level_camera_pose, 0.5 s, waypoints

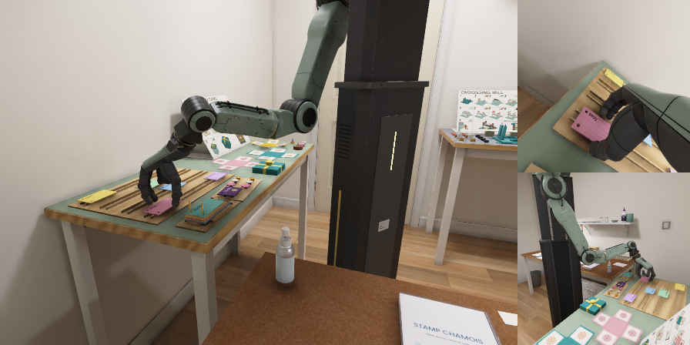R -266 308 755, 1 100 0, -93 1 37, 59, tips 20 17 149, 31 95 150, 8 95 150, -13 48 80. Base. Camera 342, 0 30 95, 100 1 0
R433577439501600500407501537059t500500500i500500500m500500500r500500500 B500500500

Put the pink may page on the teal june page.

R433580439501600499407501537059r500501500
